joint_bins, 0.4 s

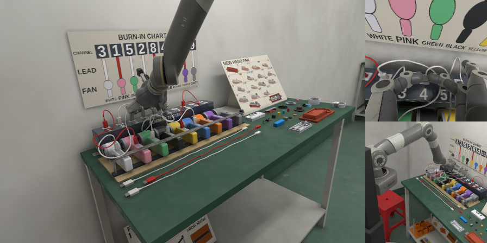R joints 19 69 11 80 45 -34 59, 857 -234 121, 71 -40 -58, -43 -90 9, 8, tips 0 -18 159, 30 94 177, 0 14 161, -30 94 177. Torso joints 904. Base. Camera 325 422 341, 45 -83 -33, -89 -45 -7

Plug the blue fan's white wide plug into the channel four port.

107 123 95 115 185 178 73 0 128 130 127 128 129 128 128 126 127 128 129 128 128 128 128 128
